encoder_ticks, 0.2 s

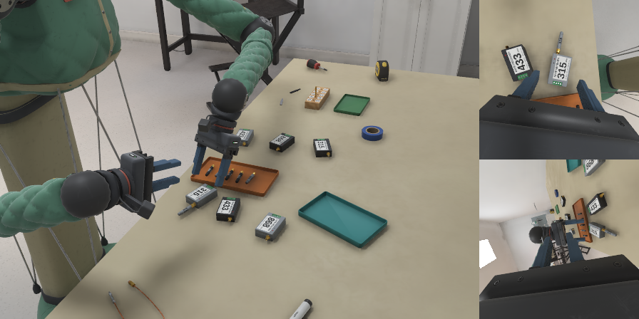R joints -18 22 20 128 -85 76 29, 506 -306 187, 40 88 -26, -9 -24 -97, 28. L joints 51 27 -83 115 -112 70 -33, 503 -127 60, -20 -42 -89, -91 42 0, 74. Torso joints 800. Camera 949 -1106 767, -29 80 -53, 95 31 -5
1841,2302,2279,3506,1085,2908,2380,28,2625,2355,1106,3355,773,2848,1676,74,800

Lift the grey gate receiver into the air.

1838,2313,2274,3506,1091,2899,2589,28,2608,2339,1093,3334,747,2835,1680,74,800
